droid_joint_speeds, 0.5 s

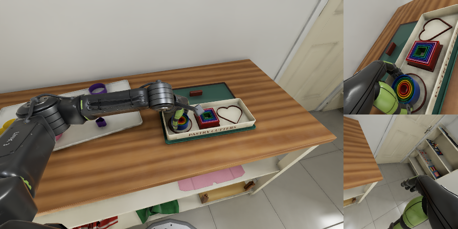R joints 80 104 -48 122 -98 91 -134, 329 -484 270, 1 0 -100, 87 -49 1, 96, tips 15 -12 123, 21 106 124, 4 106 125, -13 107 122, -28 104 102. L joints 69 32 -78 109 42 -76 62, 498 50 40, 0 -2 -100, -97 26 0, 63, tips 15 -8 124, 24 -86 126, 7 -86 125, -10 -43 56, -22 -42 51. Torso joints 349. Base. Head 10 48. Camera 98 12 516, 66 12 -75, 17 -98 0

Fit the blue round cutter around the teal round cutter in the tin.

[0.00, 0.00, 0.00, 0.00, 0.00, 0.00, 0.00, 0.00, 0.000, 0.000, 0.000, 0.000, 0.000, 0.000, 0.000, 0.000, 0.000, 0.000, 0.000, 0.000, 0.000, 0.000, 0.000, -0.02, -0.01, -0.01, -0.01, -0.02, 0.01, 0.01, 0.50, 0.001, 0.013, 0.001, 0.001, -0.007, 0.000, 0.000, -0.007, 0.002, 0.000, 0.000, 0.000, 0.000, 0.000, 0.000, 0.000, 0.000, 0.000, 0.000, 0.00, 0.00]
